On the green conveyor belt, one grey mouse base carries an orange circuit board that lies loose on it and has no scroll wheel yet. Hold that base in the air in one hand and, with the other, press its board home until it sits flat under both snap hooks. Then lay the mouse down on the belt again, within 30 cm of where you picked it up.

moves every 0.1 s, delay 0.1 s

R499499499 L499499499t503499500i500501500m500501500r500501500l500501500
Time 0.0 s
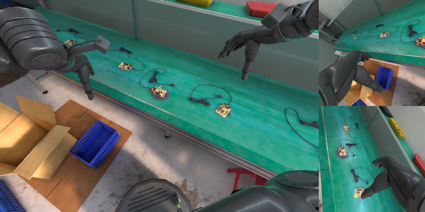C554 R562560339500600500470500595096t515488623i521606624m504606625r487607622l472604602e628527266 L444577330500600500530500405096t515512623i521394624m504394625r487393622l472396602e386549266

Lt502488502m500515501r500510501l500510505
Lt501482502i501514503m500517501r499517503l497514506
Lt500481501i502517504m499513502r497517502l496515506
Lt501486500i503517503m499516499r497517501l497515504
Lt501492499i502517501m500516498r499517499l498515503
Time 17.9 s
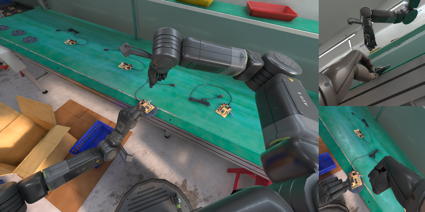C554 R498592342488599488500512599000t521544580i517547624m506544574r490540566l478539560e582554319 L487622330560519578491598483000t517472627i520461609m505460606r491467567l481467563e402608241

L501499499t503464487i499511490m501509492
hold
hold
hold
L500496499
L500492499
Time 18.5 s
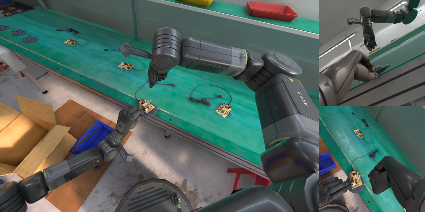C554 R498592342488599488500512599000t521544580i517547624m506544574r490540566l478539560e582554319 L487622330560519578491598483000t517471627i520461610m505460606r491467567l481467563e402608241

L500485500
L500480501
L503477506
L506475511
L508475513
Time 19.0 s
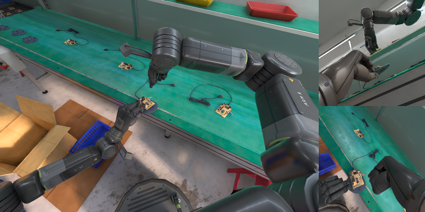C554 R498592342488599488500512599000t521544580i517547624m506544574r490540566l478539560e582554319 L488613332560519578491598483000t517471627i520461610m505460606r491467567l481467563e401606243

L507478513
L506481512
L505485509
L504489506
L502493503
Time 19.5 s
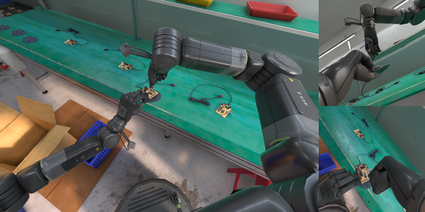C554 R498592342488599488500512599000t521544580i517547624m506544574r490540566l478539560e582554319 L491604338560519578491598483000t517471627i520461610m505460606r491467567l481467563e403604247

hold
hold
hold
R500504502501499500500
R501510504500498500500 L500499499
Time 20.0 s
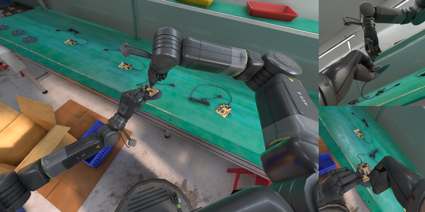C554 R498592342488599488499512599000t521544580i517547624m506544574r490540566l478539560e582555319 L492603339560519578491598483000t517471627i520461610m505460606r491467567l481467563e403604248

R501516506500497500500
R502519507500497500500
R501516505500497500500
R501512501
R501509499
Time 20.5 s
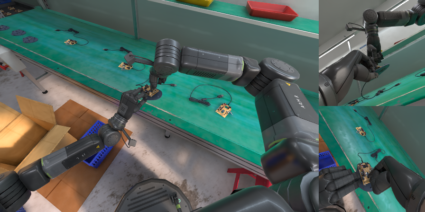C554 R498600345489599487495513599000t521544580i517547624m506544574r490540566l478539560e584559318 L492603339560519578491598483000t517472627i520461610m506461606r491467567l481467563e403604248

R501508499
R501507499i500502501
R501506499
R501505498500500500500i499504501e501499500 L500496499501500499500
hold
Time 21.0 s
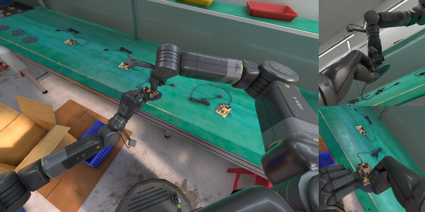C554 R499603345488599488495512599000t521544580i518545624m506543574r490540566l478539560e584560318 L492604339560520578490598482000t518473627i520461610m506461606r491467567l481467563e403604247

Ri499503501
hold
hold
R499499497
R499495497
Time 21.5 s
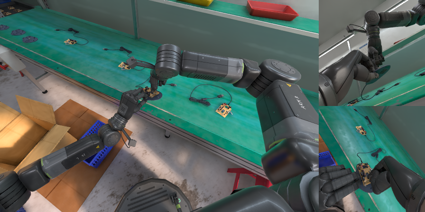C554 R499602345488599488495512599000t521544580i518546624m506543574r490540566l478539560e585559318 L492603338560520578491598482000t518473627i520461609m506462606r491467567l481467563e403604247

R498488497i499503501
R498482497i499503501
R497475499i499503501
R497474500i500501500
R498479500i500499500
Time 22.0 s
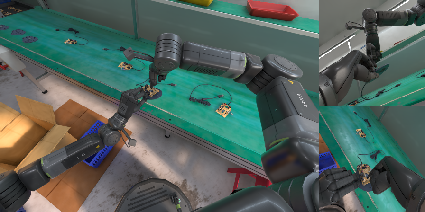C554 R498595345488599487495512599000t521544580i517550625m506543574r490540566l478539560e583556318 L492602339560519578491598483000t518472627i520461609m506462606r491467567l481467563e403604248

R499487499
R500493499i500499500
hold
hold
hold
R507498498 L502502503498500501500
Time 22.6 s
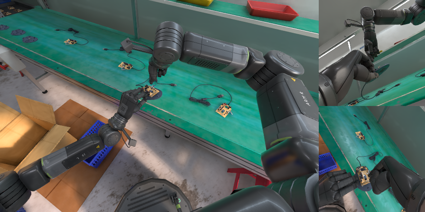C554 R498590345489599487495512599000t521544580i517548625m506543574r490540566l478539560e582554319 L492603338560519578491598483000t518472627i520461609m506462606r491467567l481467563e403604248

R515496497 L505505508497499503500
R525495496 L511509516494497506500
R530494496e528495487 L515513521492496509500
R528494496 L516516523491496509500
R520495497 L514516523492496509500e526512506
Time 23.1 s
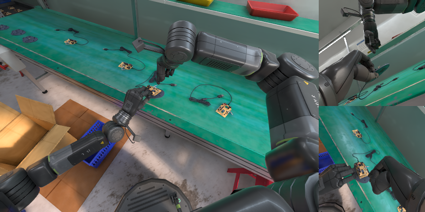C554 R508588344488599487495512599000t521544580i517548625m506543574r490540566l478539560e594552314 L497608346554532578483595473000t518472627i520461609m506462606r491467567l481467563e410606251

R510498497 L511517518493496507500e524513503
L508515512495497505500e518509503
R499498499 L503512506e509503503
L500511501e503500502
L500508499
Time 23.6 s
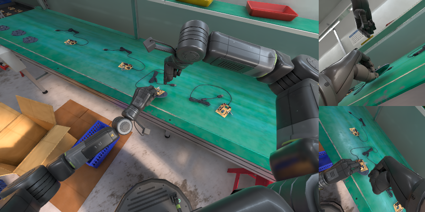C554 R510588346488599487495512599000t521544580i517548625m506543574r490540566l478539560e594552315 L499617357548543576476590464000t518472627i520461609m506462606r491467567l481467563e415610256

L500505499
L500503500
hold
L500500500499500501500
hold
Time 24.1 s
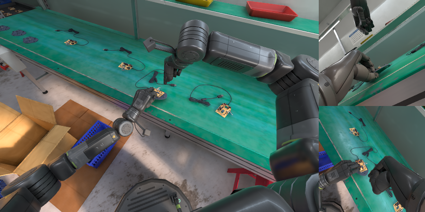C554 R510588347488599487495512599000t521544580i517548625m506543574r490540566l478539560e594552315 L499619357548543577476590464000t518472627i520461609m506461606r491467567l481467563e415610257

hold
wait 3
R499498498
hold
hold
R499499499
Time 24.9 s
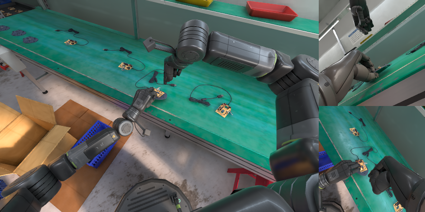C554 R510588346488599487495512599000t521544580i517548625m506543574r490540566l478539560e594552315 L499619357547544576475590464000t518472627i520461609m506460606r491467567l481467563e415610257

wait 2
Lt499505500i500496505m499492508
Lt499507499i500495505m498489509
Lt499509499i500494506m498489510
Lt500509499i501494505m499494506
Lt500508500i500497503m500500503
Li500498503m500501503
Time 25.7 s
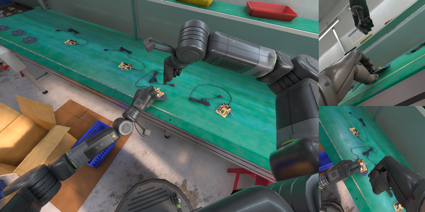C554 R510588346488599487495512599000t521544580i517548625m506543574r490540566l478539560e594552315 L499619357548544576475590464010t517476625i521454617m504449617r491467567l481467563e415610257

Lt500506501i500499502m500501503
Li500498502
Li500498502
hold
hold
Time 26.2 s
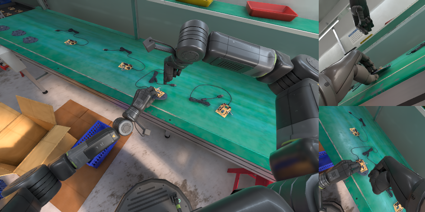C554 R510588346488599487495512599000t521544580i517548625m506543574r490540566l478539560e594552315 L499619357548544576475590464011t517476625i520451621m504450620r491467567l481467563e415610257

L498500496
L497500494
L495501492
L494500490
L492500487
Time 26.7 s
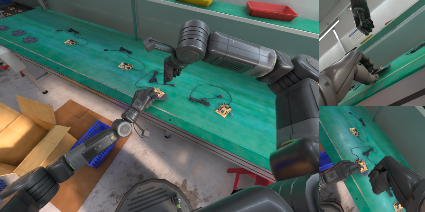C554 R510588346488599487495512599000t521544580i517548625m506543574r490540566l478539560e594552315 L497619354548544576475590464011t517476625i520451621m504450620r491467567l481467563e414611254

L491497484
L487489478t499505501
L483481472
L482477472t500503500i500500501
L486479476t501501500m501500501
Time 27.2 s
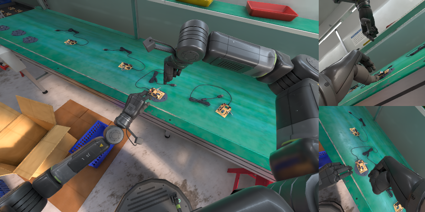C554 R512588343488598487495512599000t521544580i517548625m506543574r490540566l478539560e596552313 L493615342547544576475590463016t516482626i520451621m504450620r491467567l481467563e410613242

L490484483i500500501
L494490489
L497495495i500500501
hold
hold
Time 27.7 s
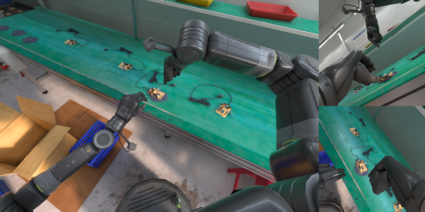C554 R512588343488599487495512599000t521544580i517548625m506543574r490540566l478539560e596552313 L489609336547544576475590463017t517482626i520450623m505450621r491467567l481467563e404612236

L500499499
hold
hold
hold
hold
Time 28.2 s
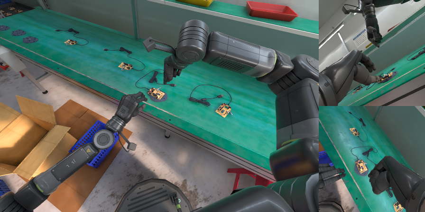C554 R512588343488599487495512599000t521544580i517548625m506543574r490540566l478539560e596552313 L490609336547544576475590463017t517482626i520450623m505450621r491467567l481467563e404612236

hold
hold
hold
hold
hold
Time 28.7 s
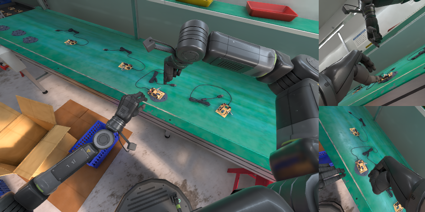C554 R512588343488599487495512599000t521544580i517548625m506543574r490540566l478539560e596552313 L490609336547544576475590463017t517482626i520450623m505450621r491467567l481467563e404612236

done
